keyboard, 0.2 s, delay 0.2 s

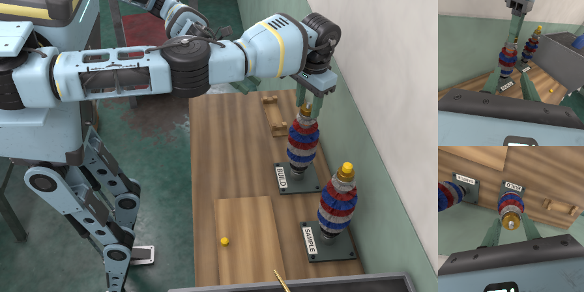R 210 698 845, 0 100 1, -56 0 83, 44. L 73 710 957, 72 31 -62, -65 -1 -76, 43. Base. Camera 971, -1 70 71, 100 2 0

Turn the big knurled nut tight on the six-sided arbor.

R> q24
